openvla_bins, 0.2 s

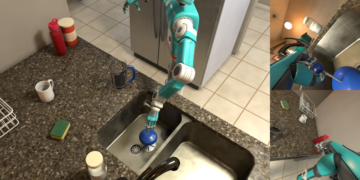R -15 -413 1308, 2 65 76, -100 8 -4, 63, tips 10 -8 81, 14 69 82, 3 70 83, -8 70 80, -19 69 68. L 69 191 1290, -15 89 43, 35 -36 87, 20, tips 10 -14 82, 14 -44 83, 2 -45 83, -9 -39 80, -19 -42 73. Camera 1993, -1 -65 -76

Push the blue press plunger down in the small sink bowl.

128 128 128 128 128 128 255 128 128 128 128 128 128 128 128 128 128 128 128 128 128 128 128 128 128 128 128 128 18 128 125 127 128 129 128 128 130 128 128 128 128 128 128 128
